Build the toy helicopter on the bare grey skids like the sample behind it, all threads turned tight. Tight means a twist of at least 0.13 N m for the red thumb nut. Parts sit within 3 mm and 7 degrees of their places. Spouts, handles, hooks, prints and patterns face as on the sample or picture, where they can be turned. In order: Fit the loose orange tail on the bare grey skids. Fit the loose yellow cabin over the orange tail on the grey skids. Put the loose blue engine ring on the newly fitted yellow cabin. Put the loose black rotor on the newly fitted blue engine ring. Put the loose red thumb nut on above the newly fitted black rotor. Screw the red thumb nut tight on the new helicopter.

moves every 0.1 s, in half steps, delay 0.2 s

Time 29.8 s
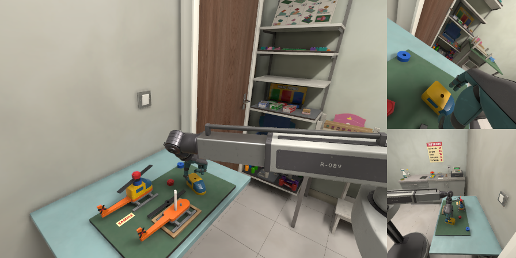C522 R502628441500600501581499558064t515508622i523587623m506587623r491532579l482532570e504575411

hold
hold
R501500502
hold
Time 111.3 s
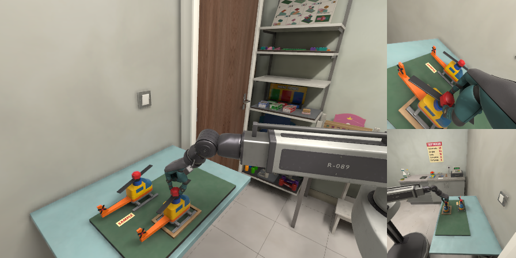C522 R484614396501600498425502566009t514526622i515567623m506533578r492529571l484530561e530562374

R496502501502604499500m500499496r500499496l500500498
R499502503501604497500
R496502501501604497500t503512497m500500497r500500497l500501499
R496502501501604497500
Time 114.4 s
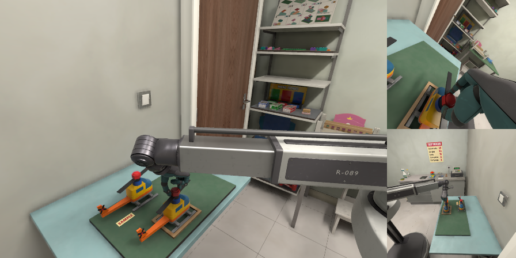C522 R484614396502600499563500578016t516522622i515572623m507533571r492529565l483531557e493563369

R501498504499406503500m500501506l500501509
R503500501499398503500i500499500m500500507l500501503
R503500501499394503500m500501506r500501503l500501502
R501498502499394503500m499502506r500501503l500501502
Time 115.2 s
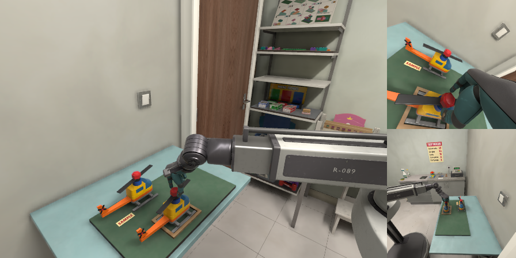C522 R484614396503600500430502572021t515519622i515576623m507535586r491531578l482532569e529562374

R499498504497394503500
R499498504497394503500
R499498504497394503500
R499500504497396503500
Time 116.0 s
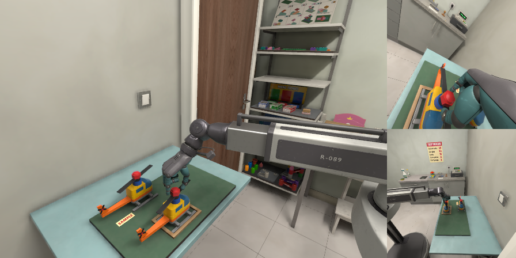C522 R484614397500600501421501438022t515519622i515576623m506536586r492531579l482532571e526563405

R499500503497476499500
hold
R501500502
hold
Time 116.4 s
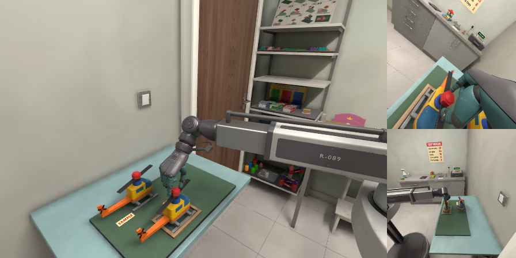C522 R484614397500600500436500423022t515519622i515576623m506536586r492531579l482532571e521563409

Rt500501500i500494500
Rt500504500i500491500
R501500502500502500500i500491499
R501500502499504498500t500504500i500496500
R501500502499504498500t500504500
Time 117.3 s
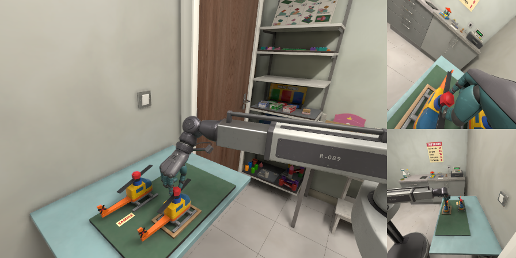C522 R484614397501600499431500427013t515525622i515569623m506536586r492531579l482532571e522563409

R500500500500538500500t502518494i503479495m500498496l502499496
R501500502500548500500t503520493i503480495m500498496r500499496
R501500502500554500500t503521493i503479495m500498496r500499496l502499496
R501500502500554500500m500498496r500499496l501499496
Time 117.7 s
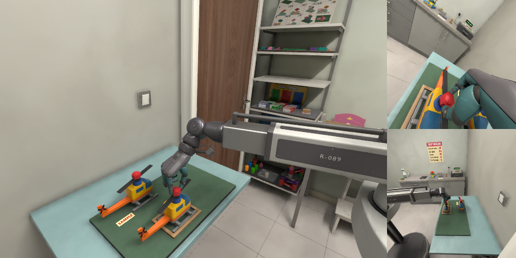C522 R484614397501600499415500448009t514526622i515566623m506535583r492530575l483531567e527563404

R501500502500554500500m500499496r500499496l501499496
R500500500502554499500m500499496r500499496l501499496
R500500500502554499500m501499496r500499496l501500497
R500500500500554500500i503481495m501499496r500499496l501500497
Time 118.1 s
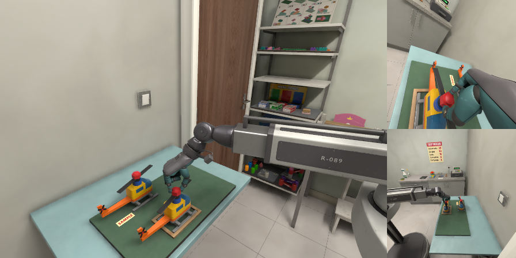C522 R484614397501600499401501485009t514525622i516565623m506533578r492529571l484530562e533563395

R501500502500552500500m500499496r500499496
R501500502502554499500t504522493m500499496r500499496l500500498
R500500500502554499500
R500500500502554499500m500500497r500500497l500501499
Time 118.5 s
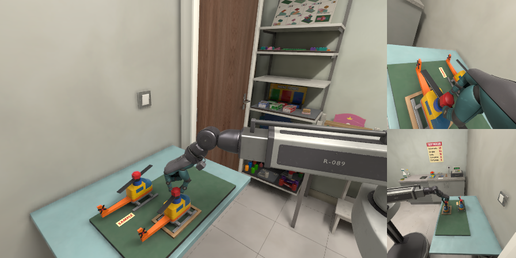C522 R484614397501600499403501524008t514525622i516565623m507532574r492528567l484530558e535563386

R498500501500554500500
R498500501500554500500
R498500501501554497500
R500500500501554497500t505522493i502482495m500501499r500501498
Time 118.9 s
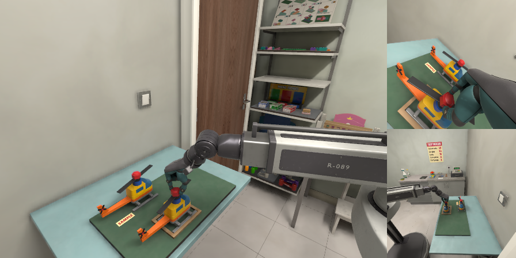C522 R484614397500600498420501560008t513525622i516565623m507532571r492528565l483531557e532563378

R500500500502554499500
R501500502501556497500t508522493
R499500503501556497500
R498500501499552498500
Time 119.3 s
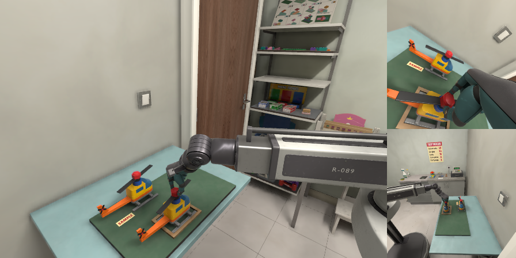C522 R484614396501600499449501586009t512525622i516565623m507533570r492529565l483531557e526563371

R499500503499540498500
R501500502500496500500t514521493i502481495r499500498
hold
Rt516522493
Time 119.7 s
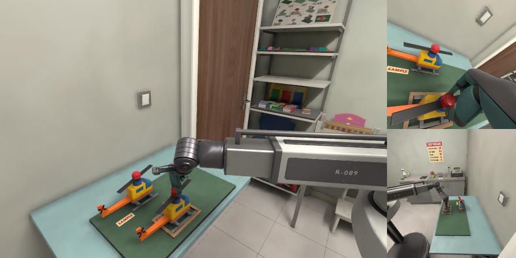C522 R484614397500600499468501595008t508526621i517565623m507533570r492529565l483531557e521563368

hold
hold
R499500503500500500500t512518495i501483496
R499500503500498500500t505508499i500493499r500500499
R501500502499498498500t500499500i500501500r501500500l501500500
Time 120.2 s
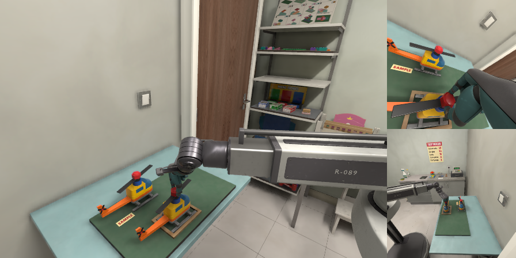C522 R484614397500600499463501593008t510526622i517566623m507533570r492529564l483531557e522563369

R501500502499498498500r500500499l501500500
R500500500500498500500t501499500i500501500r499500500l499500500
R501500502498498501500r499500500l499500500
R501500502498496501500t501498500i500502500
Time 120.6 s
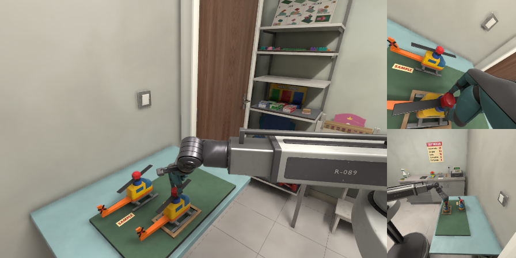C522 R484614396500600499461501592011t509525622i517568623m507533570r492528564l483531556e522563369

R499500503500496500500t502495500i500506500m500500503r500500503l501500502
R501498502t503492500i499511500m500500506r500500505l501500508
R501490502t504490500i499513499m500502511r500502509l500500506
R499476503t503490500i499511499m499502511l500501509
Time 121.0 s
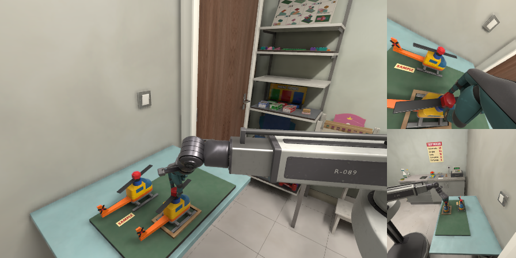C522 R484614396500600499459501591018t511520622i516574623m507533573r492528567l483531559e523562369

R499462503m499503509r500501504l500501505
R502450499t501496500m499502506r499501505l500502507
R507442496r500501503
R513440483m500501502l500501503
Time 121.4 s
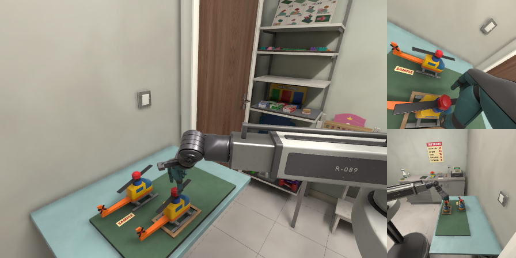C522 R484606396500600499459501591034t514511622i516585622m506536584r492530575l482531567e523556369

R521444469r500501501l500500502
R528456459
R531472454
R532486451
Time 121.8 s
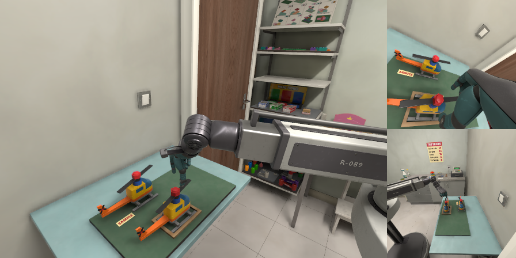C522 R488595390500600499459501591035t515510622i516585622m506536586r491532578l482532570e528547363

R532494453
R529500456
R526500464
R516500478
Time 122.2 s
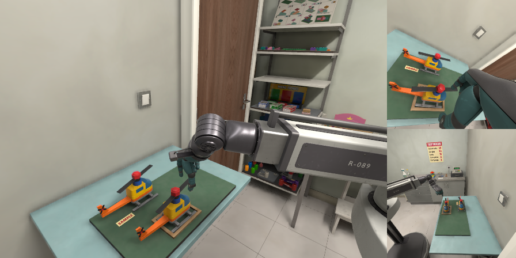C522 R495593379500600499459500591035t515510622i516585622m506536586r491532579l482532570e535546355

R507500491
R501500497
hold
hold
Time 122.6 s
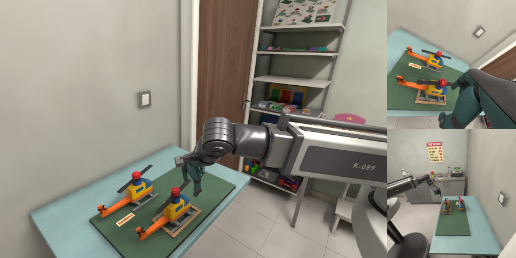C522 R498593375500600499459501591035t515510622i516585622m506536586r491532579l482532570e537546352

hold
hold
hold
hold
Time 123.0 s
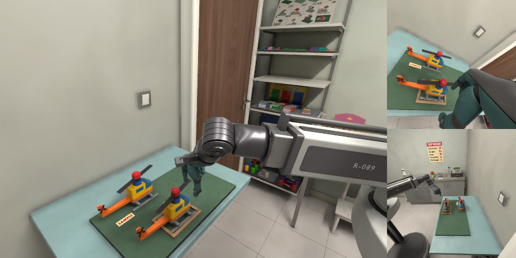C522 R498593375500600499459501591035t515510622i516585622m506536586r491532579l482532570e537545352

hold
hold
hold
hold
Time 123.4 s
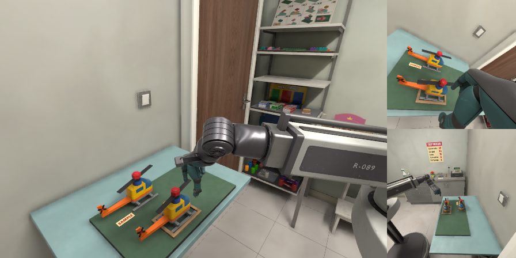C522 R498593375500600499459501591035t515510622i516585622m506536586r491532579l482532570e537545352

done
